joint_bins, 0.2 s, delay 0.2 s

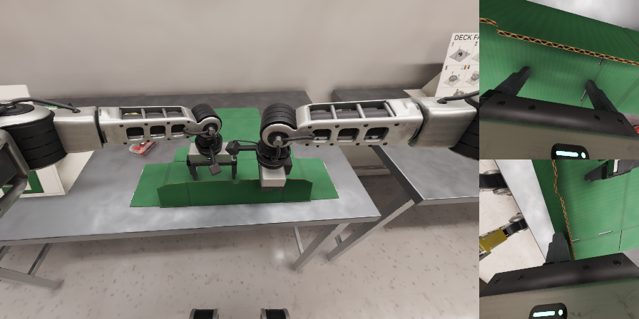R joints 83 28 -98 108 -103 80 -9, 389 -67 68, 5 1 -100, 100 1 5, 0. L joints 78 22 -99 84 -101 75 -115, 469 78 15, 2 0 -100, -3 100 0, 109. Torso joints 427. Base. Head 0 48. Camera 116 0 479, 67 0 -74, 0 -100 0

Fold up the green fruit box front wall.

127 126 128 121 131 128 122 0 128 128 128 128 128 128 128 255 128 128 128 128 128 128
